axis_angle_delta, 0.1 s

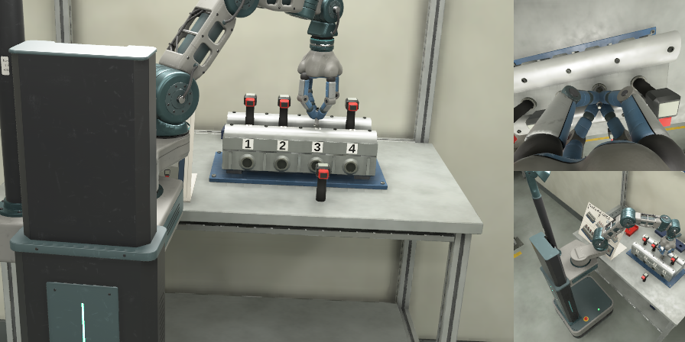R 541 -375 163, 0 0 -100, -80 -60 0, 3, tips 0 -11 156, 11 0 157, 0 11 156, -11 0 157. Base. Camera -1333 -370 660, 94 7 -33, 9 -100 4

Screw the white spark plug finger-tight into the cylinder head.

position: 0.0 0.0 0.0; rotation: 0.00 0.00 -1.00 28.0; gripper: 0.0; thumb: 0.0 2.6 -1.9; index: -4.2 0.0 -3.6; middle: 0.0 -4.1 -3.5; ring: 4.1 0.0 -3.6
base: 0.0 0.0 0.0
